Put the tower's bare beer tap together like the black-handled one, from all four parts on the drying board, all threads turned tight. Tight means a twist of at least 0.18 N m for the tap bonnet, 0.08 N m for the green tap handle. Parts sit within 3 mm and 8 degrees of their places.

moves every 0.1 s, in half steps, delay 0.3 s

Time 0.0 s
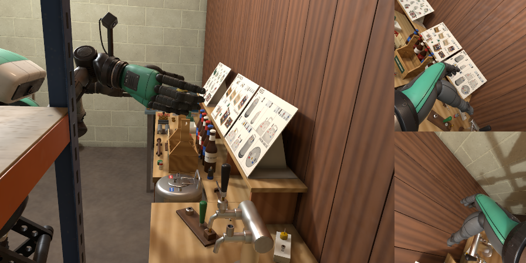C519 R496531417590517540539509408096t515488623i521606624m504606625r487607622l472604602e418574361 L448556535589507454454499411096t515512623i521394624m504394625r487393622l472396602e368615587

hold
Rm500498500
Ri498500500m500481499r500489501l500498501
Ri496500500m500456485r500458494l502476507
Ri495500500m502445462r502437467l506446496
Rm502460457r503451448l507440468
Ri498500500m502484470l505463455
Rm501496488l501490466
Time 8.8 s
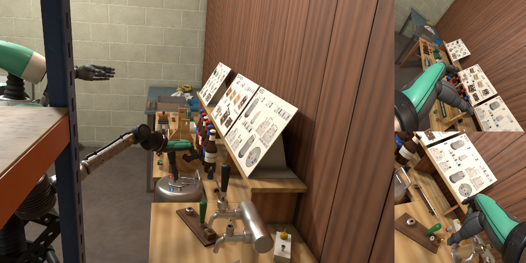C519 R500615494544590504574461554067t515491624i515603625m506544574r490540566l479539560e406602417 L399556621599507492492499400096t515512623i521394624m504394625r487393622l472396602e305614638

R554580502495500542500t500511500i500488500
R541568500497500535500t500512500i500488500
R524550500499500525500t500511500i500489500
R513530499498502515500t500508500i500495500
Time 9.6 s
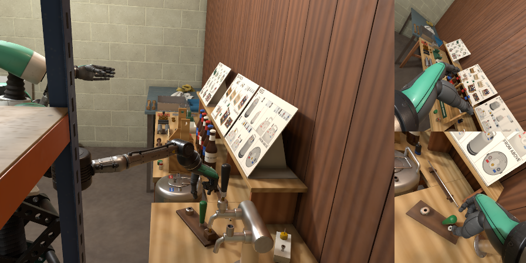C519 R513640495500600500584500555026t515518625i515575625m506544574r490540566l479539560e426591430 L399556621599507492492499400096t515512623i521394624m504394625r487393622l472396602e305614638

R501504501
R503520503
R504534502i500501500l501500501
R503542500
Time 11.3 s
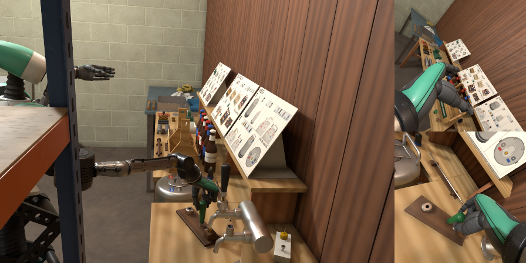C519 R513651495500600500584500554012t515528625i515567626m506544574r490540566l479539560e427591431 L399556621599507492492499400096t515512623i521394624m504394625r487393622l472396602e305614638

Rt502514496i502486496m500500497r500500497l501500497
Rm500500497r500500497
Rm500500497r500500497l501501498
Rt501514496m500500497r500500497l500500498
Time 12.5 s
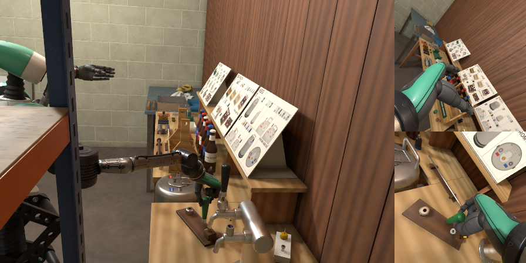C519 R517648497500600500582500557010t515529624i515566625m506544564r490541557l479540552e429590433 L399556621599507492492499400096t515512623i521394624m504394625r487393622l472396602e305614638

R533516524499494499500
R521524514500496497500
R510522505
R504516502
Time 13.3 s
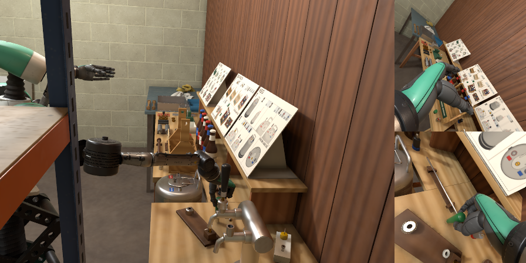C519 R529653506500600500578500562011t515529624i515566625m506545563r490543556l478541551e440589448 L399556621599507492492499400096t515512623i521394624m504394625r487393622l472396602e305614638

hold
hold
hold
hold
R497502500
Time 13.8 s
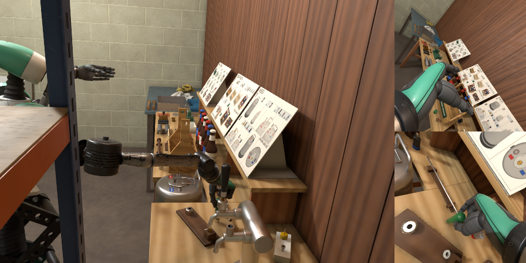C519 R529654506500600500578500563011t515529624i515566625m506545563r490543556l478541551e440589449 L399556621599507492492499400096t515512623i521394624m504394625r487393622l472396602e305614638

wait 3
Rt501507498i501492498
Rt500501500i500499500
Rt500499500i500501500
Rt500499500i500502500
Rt500498500i500502500
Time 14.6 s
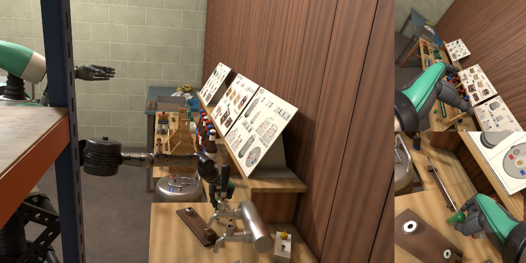C519 R529654506500600500578500562011t515529624i515566625m506545563r490543556l478541551e440589448 L399556621599507492492499400096t515512623i521394624m504394625r487393622l472396602e305614638

Rt500498500i500502500
Rt500493500i500506500m500499504r500498502l500499502
R500498500t500493500i500505500m500500506r500498506l500498505
Rm500500506r500500505l500499504
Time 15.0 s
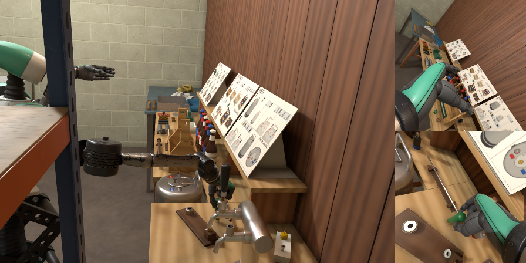C519 R529654506500600500578500562015t515527624i515569625m506545563r490543556l478541551e440589448 L399556621599507492492499400096t515512623i521394624m504394625r487393622l472396602e305614638

Rm500500506r500500503
R500492500t500506500i500495500m500499506r500499505l501499505
R500476500t500506500e501488499
R499452499i500495500
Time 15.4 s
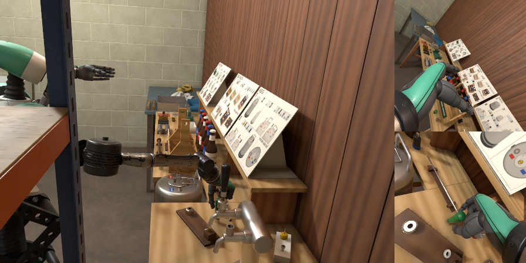C519 R529654506500600500578500562024t515520624i515574625m506544569r490541561l478540555e440589448 L399556621599507492492499400096t515512623i521394624m504394625r487393622l472396602e305614638

R499428496t500502500
R495418480500502500500t501507499i501493499m500500498r500501499l500501498
R486430456499504501500t500501500i500498500m499500500r500500501l500501500
R479452430499506501500m500500501r500500501
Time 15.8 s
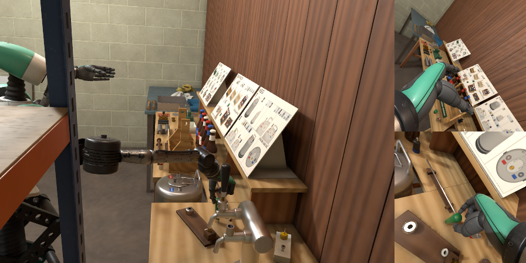C519 R529650506500600500578500563016t515525624i515569625m507543574r490540566l479539560e440588448 L399556621599507492492499400096t515512623i521394624m504394625r487393622l472396602e306615638

R473480411500508500500i499502500m500500501l500500501
R473508408500508500500
R475530422500506503500
R481542447500506503500
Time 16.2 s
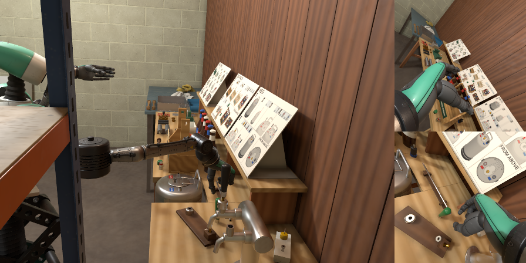C519 R525635495500600500580500560012t515527624i515566625m506543574r490540566l479539560e435587440 L399556621599507492492499400096t515512623i521394624m504394625r487393622l472396602e306614638

R490540468
R495530486
R499514496
hold
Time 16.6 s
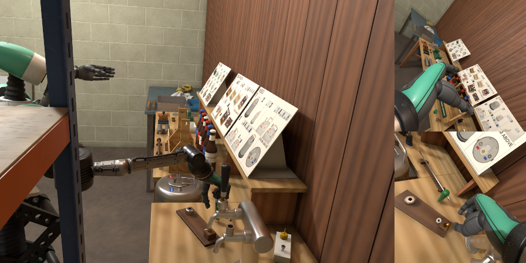C519 R521641480500600500583500556013t515527624i515567625m506543574r490540566l478539560e427591431 L399556621599507492492499400096t515512623i521394624m504394625r487393622l472396602e306614638

hold
hold
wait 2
R501498501
hold
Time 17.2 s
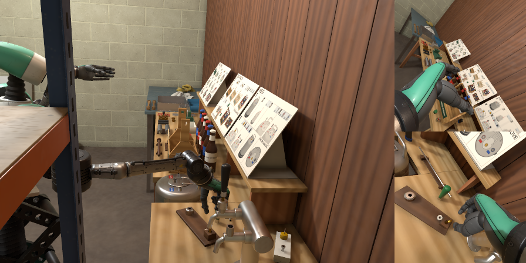C519 R520644479499600500583500556013t515527624i515567625m506543574r490540566l478539560e426592430 L399556621599507492492499400096t515512623i521394624m504394625r487393622l472396602e306614638

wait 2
R499510499
R499524499
R499536499
R499540499
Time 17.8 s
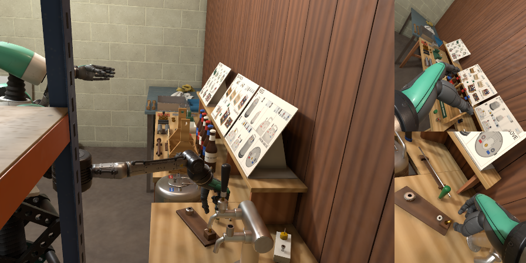C519 R521644479500600500583500556013t515527624i515567625m506543574r490540566l478539560e426592430 L399556621599507492492499400096t515512623i521394624m504394625r487393622l472396602e306614638

R499540499
R500536500
R500530500
R499522499
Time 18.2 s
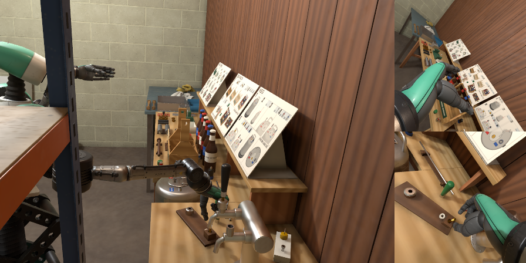C519 R520652479499600500583501556013t515527624i515567625m506543574r490540566l478539560e426592430 L399556621599507492492499400096t515512623i521394624m504394625r487393622l472396602e306614638

R499512499
hold
hold
Rt500503500i500498500
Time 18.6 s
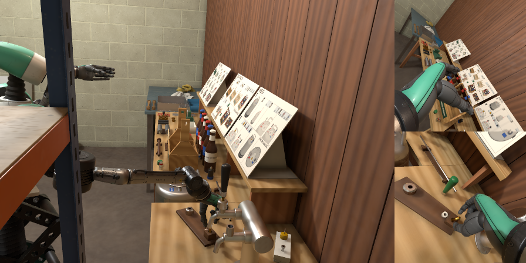C519 R520658479499600500583501556013t515527624i515567625m506543574r490540566l478539560e427593431 L399556621599507492492499400096t515512623i521394624m504394625r487393622l472396602e306614638

Rt500505500i500496500
Rt500505500
Rt500504500i500496500
Rt500504500i500496500
Rt500504500i500496500
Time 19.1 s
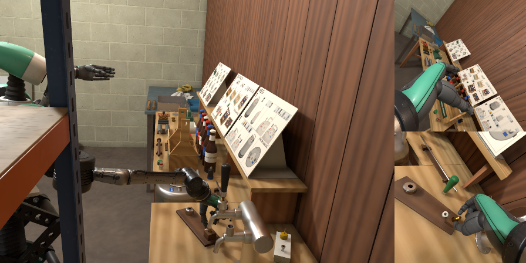C519 R520658479499600500583500556009t515530624i515564625m506543574r490540566l478539560e427593431 L399556621599507492492499400096t515512623i521394624m504394625r487393622l472396602e306614638

Rt500504500i501496500
Rt500504500i501496500
Rt500504500i501496500
Rt500504500i500496500
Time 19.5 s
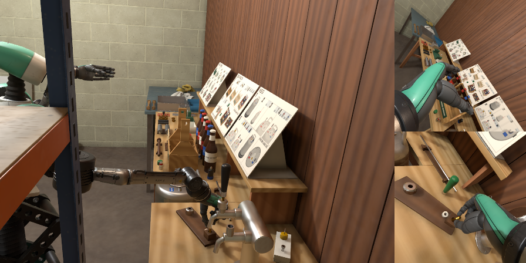C519 R520658479499600500583500556001t515535624i516560625m506543574r490540566l478539560e427593431 L399556621599507492492499400096t515512623i521394624m504394625r487393622l472396602e306614638

Rt500502499i500498499
Rt501506498i501494498m500500498r500500498l500500498
Rt501510496i502491496m500500497r500500497l501500497
Rm500500497r500500497
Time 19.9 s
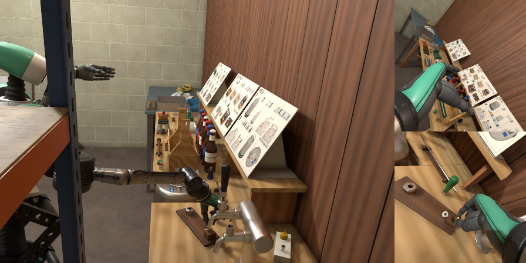C519 R520658479499600500583500556000t515538625i516557626m506543574r490540566l478539560e427593431 L399556621599507492492499400096t515512623i521394624m504394625r487393622l472396602e306614638

Rt501510497i501490497m500500497r500500497l501501497
Rm500500497r500500497
Rt501505498i500494498m500500497r500500497l500500498
R500496500t501504499i500496499m500500497r500500497l500500498
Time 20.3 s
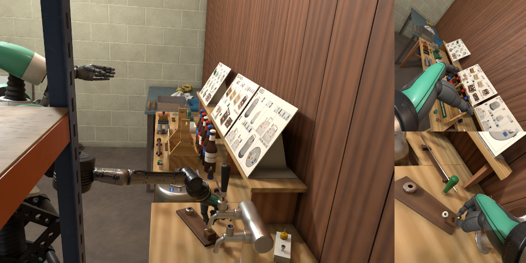C519 R520658479499600500583500556000t515539624i517556625m506543571r490540563l479539557e427593431 L399556621599507492492499400096t515512623i521394624m504394625r487393622l472396602e306614638

R500482500m500500497r500501498
R500462500499502499500m500501498l500501499
R496442498499502496500r499502500
R490428495499504490500
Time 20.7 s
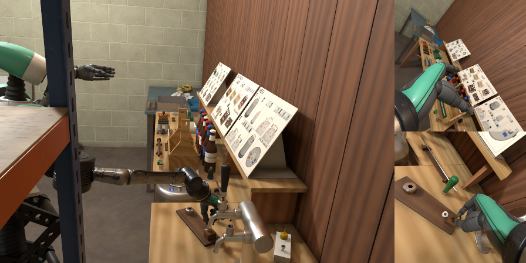C519 R520657479499600500583501556000t515538624i516556625m506544567r491540560l479540554e427593431 L399556621599507492492499400096t515512623i521394624m504394625r487393622l472396602e306614638

R478416482497508479500e449520462
R465410467497510470500e430534450
R455406457497510467500t501507498i501494498r500500499e420540451
R451404450496510466500i501493497m500500499l500500499e420540460
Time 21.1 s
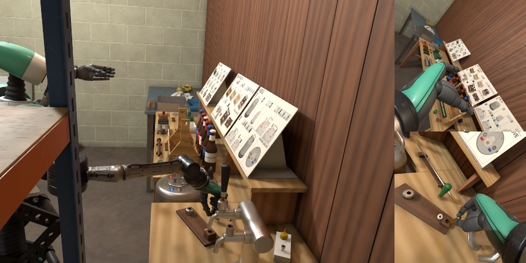C519 R519645478505600499584496554000t515538624i516556626m506545566r490542559l479541553e424593428 L399556621599507492492499400096t515512623i521394624m504394625r487393622l472396602e306614638

R453408446496512469500t502509497i502491497m500500498r500501498
R459410440497512473500t502510497i502491497r500501498l500501498
R472414434498512477500t502511496i502490496m500500498r500501498
R488418424501514486500
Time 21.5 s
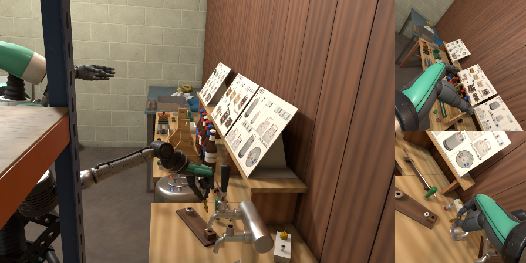C519 R511625469530595495585476547000t515538624i516556625m506545565r490542559l478541553e408601418 L399556621599507492492499400096t515512623i521394624m504394625r487393622l472396602e305614638

R514432414503516500500t502511496i501489496e507498502
R541448408506518513500r500500499e543482512
R565468408510518526500e571464522
R578482413511516533500
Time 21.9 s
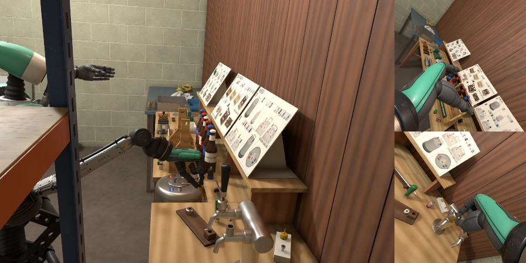C519 R506607454542590491585465538000t515539624i517556625m507545563r490543557l478542551e397605415 L399556621599507492492499400096t515512623i521394624m504394625r487393622l472396602e305614638

R576494426510514537500
R568500441510512534500
R551510458509510530500
R532514473506508524500
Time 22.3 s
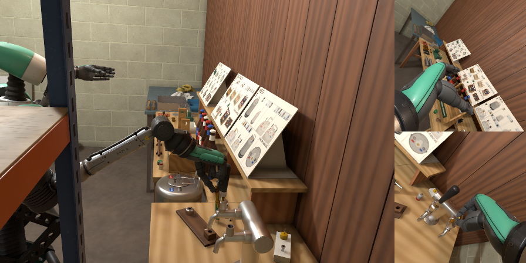C519 R519601435522597494595480526000t515539624i516556625m507545563r490543556l478542551e410598419 L399556621599507492492499400096t515512623i521394624m504394625r487393622l472396602e306615638

R516510488502504514500
hold
Rt502509498i502491497
Rt501505499i501494498
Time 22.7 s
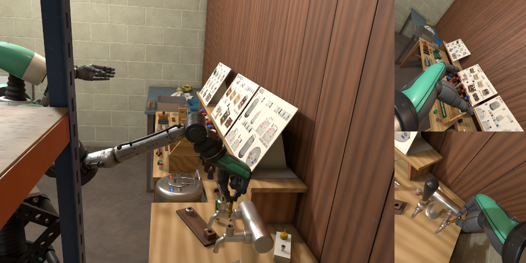C519 R528604427501600501598499519000t515539624i516556625m507545563r490543556l478542551e427587431 L399556621599507492492499400096t515512623i521394624m504394625r487393622l472396602e306614639

Rt501504499i500495498m500500501r500500501l501499501
R501504499m500500502r500499502l501499502
R501508499m500500503r500499502
R501510499r500499502
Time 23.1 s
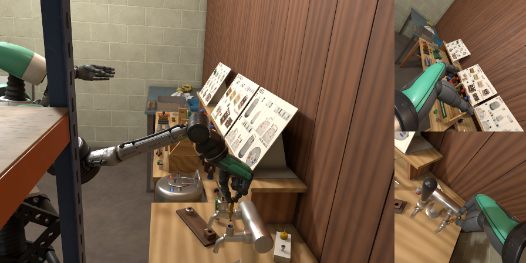C519 R528604427500600500598499519000t515539625i517556625m507545563r490543556l478542551e428586432 L399556621599507492492499400096t515512623i521394624m504394625r487393622l472396602e306614639

R503510500
R503510500
R501510499
R501510499
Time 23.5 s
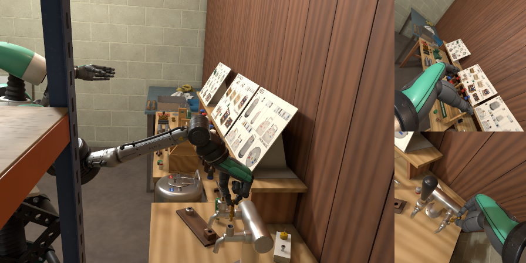C519 R528606426501600500598499519000t515538624i516556625m507545566r490542559l479541553e428586432 L399556621599507492492499400096t515512623i521394624m504394625r487393622l472396602e306614638

R501510499
R500510500
R500510500
R500510500
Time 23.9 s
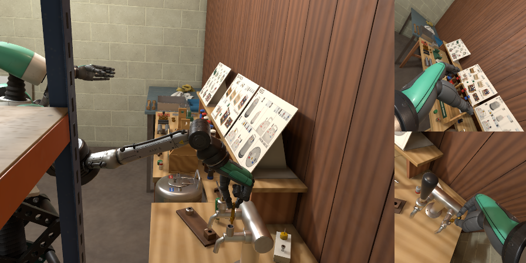C519 R529608426501600500598499519000t515538624i516556625m507545566r490541559l479541553e428587432 L399556621599507492492499400096t515512623i521394624m504394625r487393622l472396602e306614638

R500510500
R499510499
R499510499
R499508499
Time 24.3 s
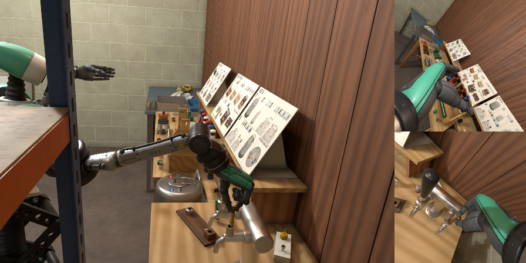C519 R529610426500600500598500519000t515538624i516556625m507545566r490541559l479541553e427588431 L399556621599507492492499400096t515512623i521394624m504394625r487393622l472396602e306614638

R499506501
R499506501
R500506500
R499504499
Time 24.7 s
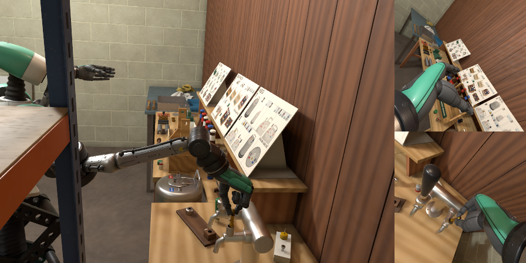C519 R529612426501600500598499519000t515538624i516556625m507545566r490541559l479541553e427588431 L399556621599507492492499400096t515512623i521394624m504394625r487393622l472396602e306614638

R500504500
R500504500
R500504500
R499504499
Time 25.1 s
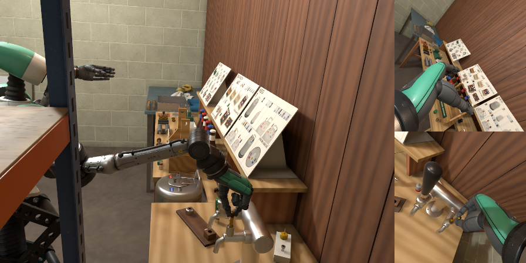C519 R529613426501600500598499519000t515538624i516556625m507545566r490541559l479541553e426589430 L399556621599507492492499400096t515512623i521394624m504394625r487393622l472396602e306614638

R499504499
R500504500
R500504500
R500504500
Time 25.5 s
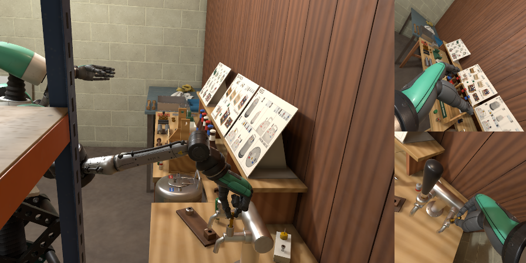C519 R529615426501600500598499519000t515538624i516556625m507545566r490541559l479541553e426589430 L399556621599507492492499400096t515512623i521394624m504394625r487393622l472396602e306614638

R499506499
R499508499t501506498i501495499l500500501
R500498500t501508497i501494498
Rm500500499r500501499l500500499
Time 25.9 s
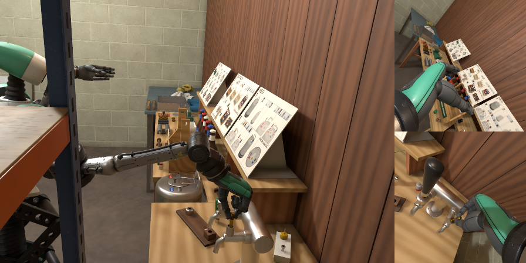C519 R529615426501600500598499519000t515538624i516556625m507545566r490541559l479541553e426589430 L399556621599507492492499400096t515512623i521394624m504394625r487393622l472396602e306614638

Rt500506498i501494498r500501498
Rt499504499m500500498
hold
hold
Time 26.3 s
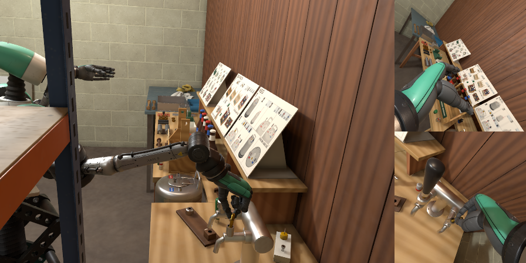C519 R529615426500600500598500519000t517542623i517553624m507545566r490542559l478541553e426589429 L399556621599507492492499400096t515512623i521394624m504394625r487393622l472396602e306615639

Ri500498499
Rt499494502i499509503m500500501
Rt498475504i498524504m500499503r500499502l500500501
Rt498463503i497540502m500499503l501499503
Rt500457498i499537498m500499507r500498506l500499503
Rt500470496i500524496r500500504l500499506
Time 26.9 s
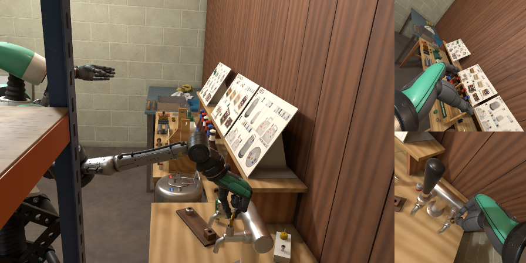C519 R529615426500600500598500519000t516539625i516558626m507545565r490542557l478541552e426589429 L399556621599507492492499400096t515512623i521394624m504394625r487393622l472396602e306614639

Rt500481496i501514496m500500506r500500504
Rt500492498i501508498r500500502
Rr500500502
Rr500500502
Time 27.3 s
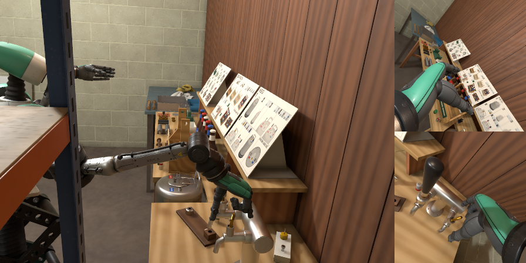C519 R529615426501600500598499519059t515496625i514598626m507543571r490540563l478540556e425589429 L399556621599507492492499400096t515512623i521394624m504394625r487393622l472396602e306614638

R501494501t500503501i500490502
R500480503t500509502i500488502
R493468504497498494500t500511501i500489501
R474462510492496480500t500512500i500490494
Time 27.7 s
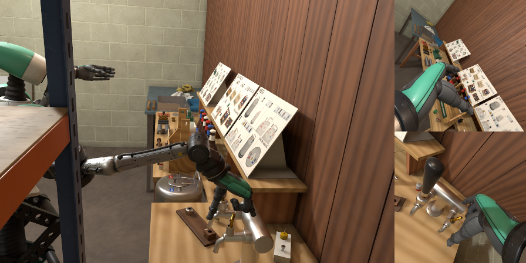C519 R529615426501600500598499519071t515488623i515605624m507543574r490541566l478539559e426589429 L399556621599507492492499400096t515512623i521394624m504394625r487393622l472396602e306614638

R454464518486492467500t500509497i500489488
R433472531485490460500t500509492i501488483
R422482542483488458500t500512484i501490488
R421502556486486461500t500510485i501490494e393550460
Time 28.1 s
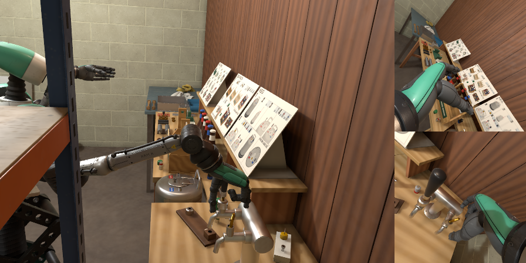C519 R527610427507600497598494521051t515500625i515590625m507543574r490541566l478539559e422590426 L399556621599507492492499400096t515512623i521394624m504394625r487393622l472396602e306614638

R426524570487486465500t501510490i500497499e403548474
R448550580488486478500t501507497i500496500e431536487
R472568582491488490500t500502499i500496499m500500499r500500499e469514496
R495582580492490500500t499498500i500499500m499500500r500499500e504498502
